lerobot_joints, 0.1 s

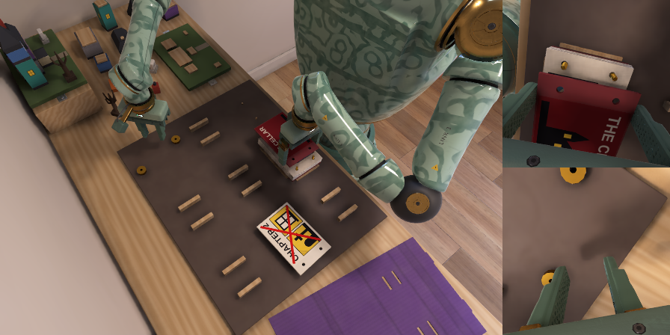R joints 78 40 -86 81 104 -94 -146, 543 -249 56, 1 0 -100, 60 -80 1, 38. L joints 54 23 -77 127 105 -138 51, 298 55 74, 1 0 -100, 100 -9 1, 99. Torso joints 313. Base. Camera 717 342 823, -34 -38 -86, -74 67 0
{"right_j1.pos": 77.7, "right_j2.pos": 39.6, "right_j3.pos": -85.5, "right_j4.pos": 81.3, "right_j5.pos": 103.6, "right_j6.pos": -94.4, "right_j7.pos": -145.9, "right_grip.pos": 34, "left_j1.pos": 54.0, "left_j2.pos": 22.7, "left_j3.pos": -77.0, "left_j4.pos": 127.3, "left_j5.pos": 104.9, "left_j6.pos": -138.0, "left_j7.pos": 50.7, "left_grip.pos": 90, "t1.pos": 313.5, "forward.pos": 0.0, "left.pos": 0.0, "turn_left.pos": 0.0}

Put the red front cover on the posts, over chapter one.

{"right_j1.pos": 77.7, "right_j2.pos": 39.6, "right_j3.pos": -85.6, "right_j4.pos": 81.3, "right_j5.pos": 103.6, "right_j6.pos": -94.4, "right_j7.pos": -145.9, "right_grip.pos": 34, "left_j1.pos": 54.0, "left_j2.pos": 22.7, "left_j3.pos": -77.4, "left_j4.pos": 127.6, "left_j5.pos": 104.9, "left_j6.pos": -137.9, "left_j7.pos": 51.1, "left_grip.pos": 86, "t1.pos": 313.5, "forward.pos": 0.0, "left.pos": 0.1, "turn_left.pos": 0.0}
